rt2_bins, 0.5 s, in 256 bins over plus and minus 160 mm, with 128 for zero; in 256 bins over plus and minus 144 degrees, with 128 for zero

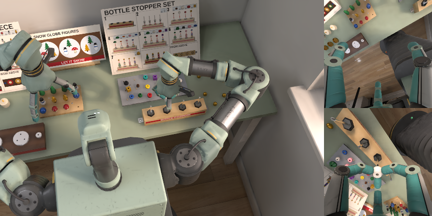R 388 -255 142, -1 0 -100, -35 94 0, 20, tips 0 -19 132, 16 8 132, -16 8 132. L 351 152 375, 0 0 -100, 0 -100 0, 142, tips 0 82 147, 71 -41 147, -71 -41 147. Base. Camera -248 -54 1315, 45 -13 -88, -22 -98 3

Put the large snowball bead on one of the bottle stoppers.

0 128 128 120 128 128 128 246 128 128 128 128 128 128 128 128 128 128 128 128 128 128 128 0 128 128 128 128 128 128 128 128 128 128 128 128
